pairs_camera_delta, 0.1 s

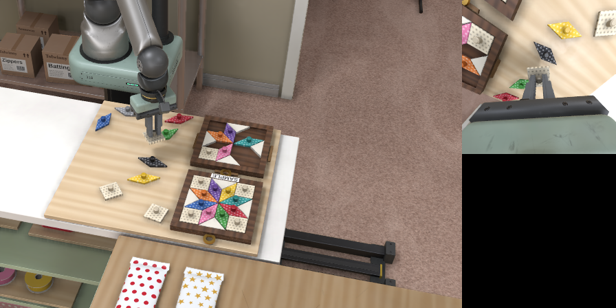R -207 -62 1765, -7 73 68, -87 28 -40, 13. Camera 1265, 7 -73 -68

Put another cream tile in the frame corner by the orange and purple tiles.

position x=+47 y=-16 z=+22 rotation rx=-0.6 ry=+6.2 rz=+5.8 grip=-13
